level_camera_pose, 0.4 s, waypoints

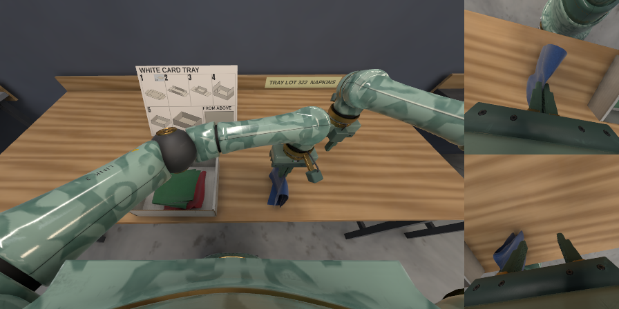R 285 405 322, -1 100 1, 100 1 -1, 60. L 163 440 242, 0 100 -1, -100 0 0, 2. Base. Head 0 54. Camera 570, 0 81 58, 100 0 0
R571601330499600501600501499060 L541610310500600499400500500002 B500500500 E500500

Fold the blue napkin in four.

L533612310500600499400500500004
